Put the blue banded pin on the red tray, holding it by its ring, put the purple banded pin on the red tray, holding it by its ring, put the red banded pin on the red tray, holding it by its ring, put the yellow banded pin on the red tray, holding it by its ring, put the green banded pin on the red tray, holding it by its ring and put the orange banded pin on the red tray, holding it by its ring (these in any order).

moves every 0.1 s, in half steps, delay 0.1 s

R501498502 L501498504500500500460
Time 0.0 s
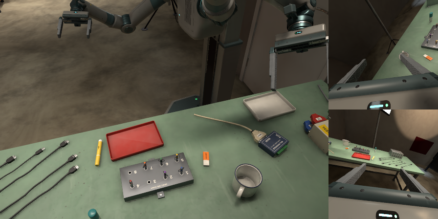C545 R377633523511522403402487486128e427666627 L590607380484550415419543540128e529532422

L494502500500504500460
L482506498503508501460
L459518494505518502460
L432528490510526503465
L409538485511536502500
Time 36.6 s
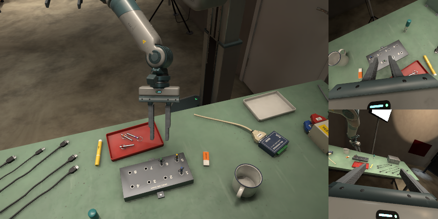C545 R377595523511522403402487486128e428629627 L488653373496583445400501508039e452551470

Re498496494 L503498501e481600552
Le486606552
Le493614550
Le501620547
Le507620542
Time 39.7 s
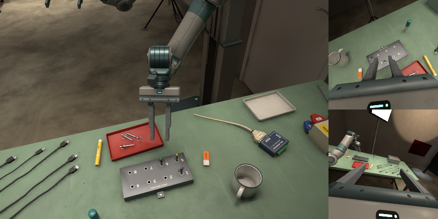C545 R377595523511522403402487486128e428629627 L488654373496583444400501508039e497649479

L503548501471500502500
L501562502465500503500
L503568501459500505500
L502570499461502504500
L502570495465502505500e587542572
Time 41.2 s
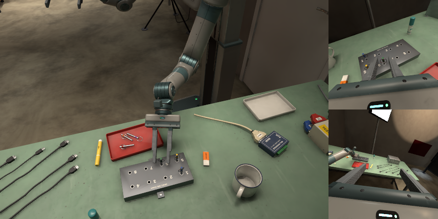C545 R377595523511522403402487486128e428629627 L487681368494557418400500508039e521663500

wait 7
L502496499
hold
hold
L502484499
L502466499
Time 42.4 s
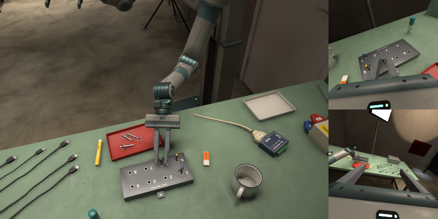C545 R377595523511522403402487486128e428629627 L487681368494558419400501508024e521663499

L502440499499502503500
L502422499
L497430503500500500500
L486450508
L457470516
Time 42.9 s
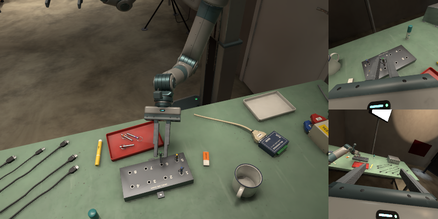C545 R377595523511522403402487486128e428629627 L487669368493557418400500508024e518662497

L428480525497500499500
L396494535496500500500e450482525
L374502541494500500500e460486519
L363512545492500501500e477490507
L361514546e470486505
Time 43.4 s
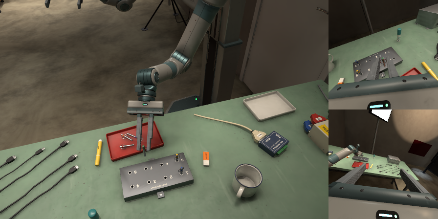C545 R377595523511522403402487486128e428629627 L467668374494555417400501508024e510659500

L365514545493502503500e469484497
L373512542e467484491
L398510535494502502500e470484490
L424506527e471486492
L459504516
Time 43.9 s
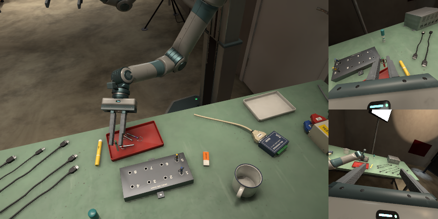C545 R377595523511522403402487486128e428629627 L442671382493551415400500508024e504656500

hold
hold
L500498500
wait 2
L503508501
L505520502
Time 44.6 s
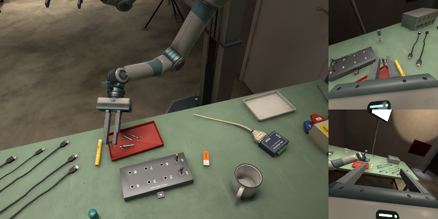C545 R377595523511522403402487486128e428629627 L440671383493551414400500509024e503656500

L507542506
L506554511
L506556521e526512501
L506548532e533516498
L507534542504500500500e530514501
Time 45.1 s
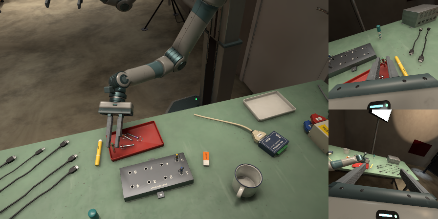C545 R377595523511522403402487486128e428629627 L440680385493551414400500508024e507658501

L508524544508500499500e524512502
L508520544519500499500e512506493
L507526540531500497500e496498489
L506532534541500495500e477490485
L504526528545500496500e462482484
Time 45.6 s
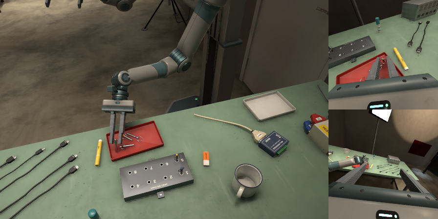C545 R377595524511522403402487486128e428629627 L441685394493560420400500508024e510659501

L503522531545500496500e455478483
L503518531544500496500
L504514526535500497500
L503510518527500498511
hold
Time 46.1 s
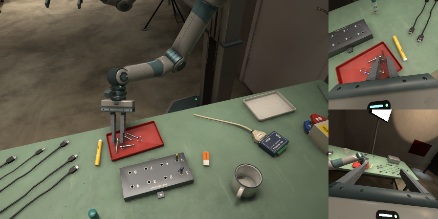C545 R377595523511522403402487486128e428629627 L442690399495580440400500509024e503656498

L501502504
hold
hold
hold
L504486499
